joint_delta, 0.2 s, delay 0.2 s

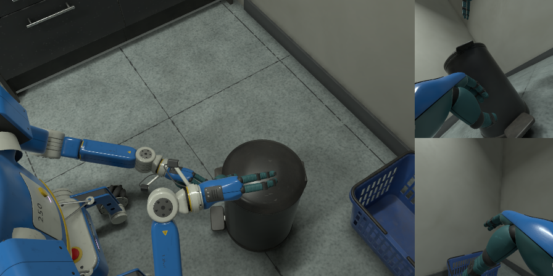R joints 31 40 -26 132 -17 -84 92, 607 -182 575, 83 17 -53, 51 -62 60, 96, tips 15 -12 123, 21 106 124, 4 106 125. L joints 8 25 -35 82 -56 16 88, 537 30 160, 37 -56 -74, -61 46 -65, 37, tips 15 -19 124, 21 -71 126, 4 -71 125. Torso joints 55. Camera 361 -562 1447, 19 51 -84, 90 -44 -6

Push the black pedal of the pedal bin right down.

R539535430477525524412500 L580438445346444534409486t500494500i500509500m500508500
